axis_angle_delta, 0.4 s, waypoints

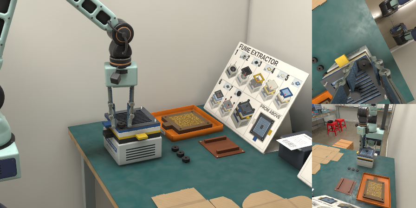R 427 -4 154, 0 1 -100, -97 25 0, 35. Base. Camera -48 -1366 806, 37 85 -38, 92 -39 1

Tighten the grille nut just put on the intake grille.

position: 0.0 0.0 0.0; rotation: 0.00 0.00 -1.00 30.3; gripper: 1.2
base: 0.0 0.0 0.0
